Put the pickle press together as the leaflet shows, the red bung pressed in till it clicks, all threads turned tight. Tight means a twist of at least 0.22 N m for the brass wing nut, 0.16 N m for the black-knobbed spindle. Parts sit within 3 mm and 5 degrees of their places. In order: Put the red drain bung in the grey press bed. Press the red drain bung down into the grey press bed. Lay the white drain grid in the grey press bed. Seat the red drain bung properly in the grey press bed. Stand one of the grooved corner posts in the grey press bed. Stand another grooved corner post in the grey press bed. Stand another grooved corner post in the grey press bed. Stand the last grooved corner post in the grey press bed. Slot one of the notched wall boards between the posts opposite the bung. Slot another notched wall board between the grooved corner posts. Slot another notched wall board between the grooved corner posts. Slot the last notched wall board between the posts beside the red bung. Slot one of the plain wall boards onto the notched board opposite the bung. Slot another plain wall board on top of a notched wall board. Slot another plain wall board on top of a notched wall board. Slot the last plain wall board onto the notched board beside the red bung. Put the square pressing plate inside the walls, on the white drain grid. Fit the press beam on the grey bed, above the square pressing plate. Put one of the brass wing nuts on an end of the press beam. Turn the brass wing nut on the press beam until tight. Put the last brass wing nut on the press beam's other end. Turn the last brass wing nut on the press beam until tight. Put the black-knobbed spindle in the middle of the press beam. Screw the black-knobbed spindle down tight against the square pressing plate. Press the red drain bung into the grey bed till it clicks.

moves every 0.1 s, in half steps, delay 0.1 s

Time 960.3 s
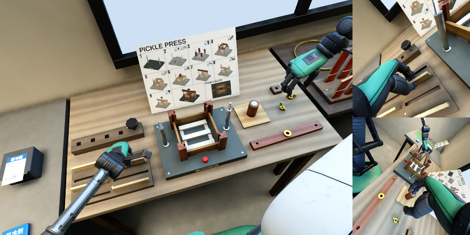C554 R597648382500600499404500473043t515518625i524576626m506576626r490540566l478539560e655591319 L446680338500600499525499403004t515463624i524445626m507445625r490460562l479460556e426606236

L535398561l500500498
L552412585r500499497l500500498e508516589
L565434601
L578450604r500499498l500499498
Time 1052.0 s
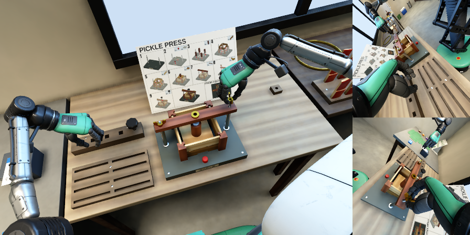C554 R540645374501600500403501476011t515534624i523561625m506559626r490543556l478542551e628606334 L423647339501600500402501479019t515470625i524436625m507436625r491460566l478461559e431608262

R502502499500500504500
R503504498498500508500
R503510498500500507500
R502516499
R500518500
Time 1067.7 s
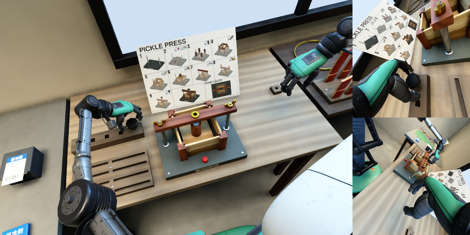C554 R597648382501600500404500473044t515518624i523576625m506577626r490540566l479539560e655605319 L444677377501600500428501431063t515492625i524414625m506414625r491460566l478461559e445620283

Lt500499500i500503500m500503500
Lt500496500i500505500m500505500
Li500505500m500505500
Li500505500m500505500
Lt500497500i500505500m500505500
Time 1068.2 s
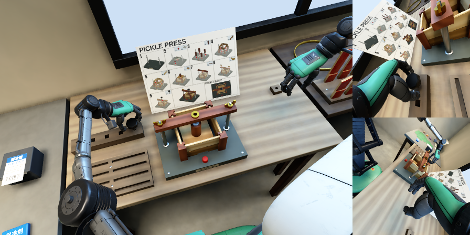C554 R597648382501600500404500473044t515518624i523576625m506577626r490540566l479539560e655605319 L444677377501600500428501431055t515489625i524419625m506419625r491460566l478461559e445620283

Lt500496500i500505500m500505500
Li500505500m500505500
Lt500496500i500505500m500505500
Lt500495500i500505500m500505500
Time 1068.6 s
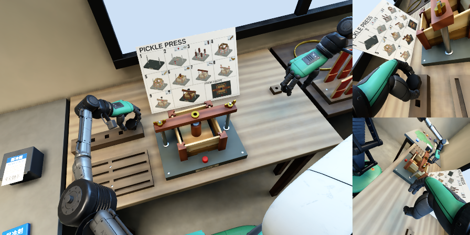C554 R597648382501600500404500473044t515518624i523576625m506577626r490540566l479539560e655605319 L444677377501600500428501431046t515486625i524425625m506425625r491460566l478461559e445620283

Lt500498500i500501500m500501500
Lt500493499i499502500m500502499r500500499l500500499
Lt501489498i499504499m500504498r500500497l501500497
L499496498t501488498i499505499m500506498
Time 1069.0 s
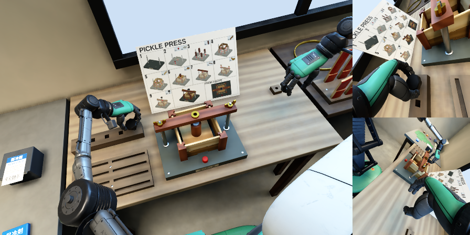C554 R597648382501600500404500473044t515518624i523576625m506577626r490540566l479539560e655605319 L444677377501600500428501431044t515484625i524426626m506426625r491460565l478461559e445620283

L500480500t501488498i499508499m500508498r500500497l501499497
L500460500r500500497
L501436502l500500498
L506422499m500506499r499500497l500500498
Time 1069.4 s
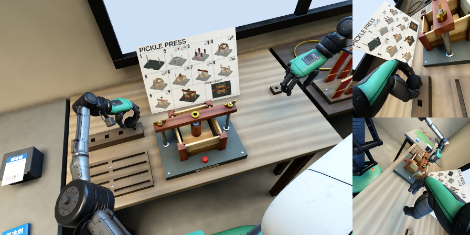C554 R597648383501600500404501473044t515518624i523576625m506577626r490540566l479539560e655605319 L444672377501600500428501431043t515484624i524427626m506427625r491460561l479460555e444619282

L525406494
L550398490i500506499r500499497l500499498
L580404486e477472479
L602420482e481476481
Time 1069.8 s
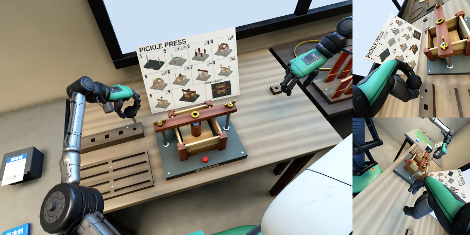C554 R597648382501600500404501473044t515518624i523576625m506577626r490540566l479539560e655605319 L451653376501600500428501431043t515484624i524427626m506427626r490460558l479459553e440614279

L616434478t500487498r499499499l500499499
L620440478
L620442478
L622442477r500498499l500500499
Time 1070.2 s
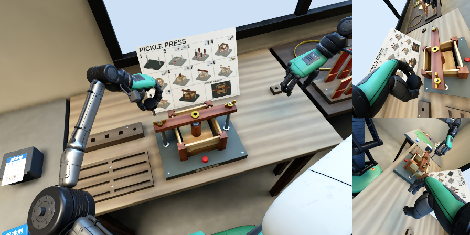C554 R597648382501600500404500473044t515518624i523576625m506577626r490540566l479539560e655605319 L475639371500600500428500431042t515484624i524427626m506426626r490459557l478458551e438610276

L622444477
L620448478e519482531
L608464481e519482531
L591482484
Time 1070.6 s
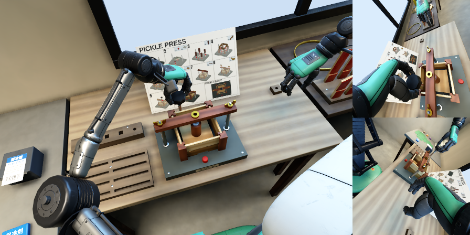C554 R597648382501600500404501473044t515518624i523576625m506577626r490540566l479539560e655605319 L499628366500600500428500431042t514484624i524427626m506426626r490457556l478458551e440607281

L555508490
L521522496t502487499m500507498
L503522498
hold
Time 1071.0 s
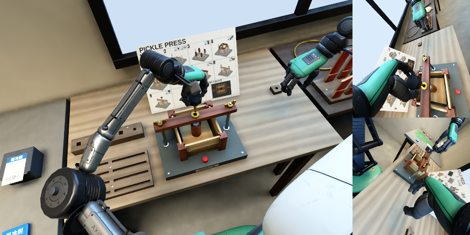C554 R597648383500600500404500473044t515518624i523576625m506577626r490540566l479539560e655605319 L509630365500600499428500431042t515484625i524427626m506427626r490457556l478458551e443607285

hold
hold
hold
L500502504495500503500
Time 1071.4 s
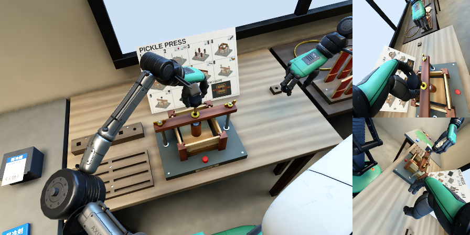C554 R597648382501600500404500473044t515518624i523576625m506577626r490540566l479539560e655605319 L509631365500600500428500431042t515484625i524427626m506427626r490457556l478458551e443608284

L501506509490500506500
L501510506491500505500
L501514502
L501518497
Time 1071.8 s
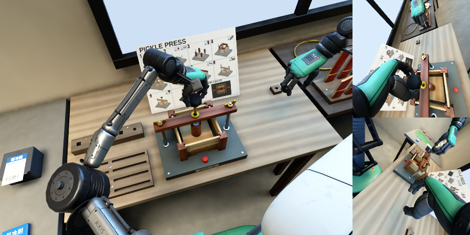C554 R597648383501600500404500473044t515518624i523576625m506577626r490540566l479539560e655605319 L509632366497600495428494431042t515484625i524427626m506427626r490457556l478458551e445607287

L499516498
L500510500
hold
hold
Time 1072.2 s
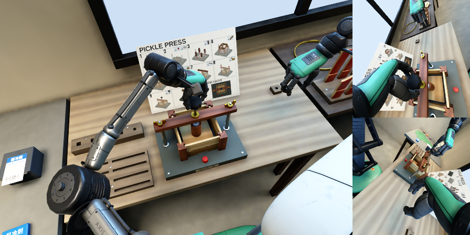C554 R597648382501600500404501473044t515518624i523576625m506577626r490540566l479539560e655605319 L509635366497600495428494431042t515484625i524427626m506427626r490457556l478458551e445608287

hold
hold
L499498498
hold
L499498498
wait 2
L499508498
L499518498
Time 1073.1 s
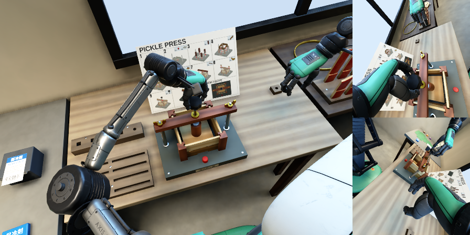C554 R597648382501600500404500473044t515518624i523576625m506577626r490540566l479539560e655605319 L509635365497600495428494431042t515484625i524427626m506427626r490457556l478458551e445608286

L500524500
L502524499
L500522500
L500520500
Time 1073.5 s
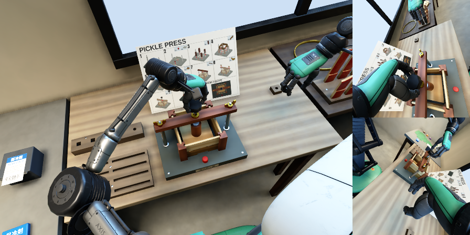C554 R597648382501600500404500473044t515518624i523576625m506577626r490540566l479539560e655605319 L509640365497600495428494431042t515484625i524427626m506427626r490457556l478458551e445610286

L500512500
hold
hold
Lt500491499i499505499m500505499
